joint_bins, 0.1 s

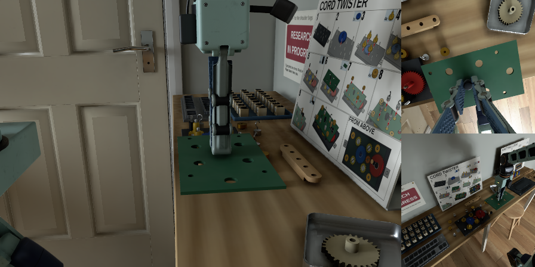R joints 10 17 -9 105 3 58 -20, 462 -136 105, 0 0 -100, 0 -100 0, 16. Torso joints 282. Base. Camera 401 -610 261, 7 95 -30, 100 -8 -2

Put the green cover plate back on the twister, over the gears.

120 126 131 131 127 127 140 0 128 128 128 128
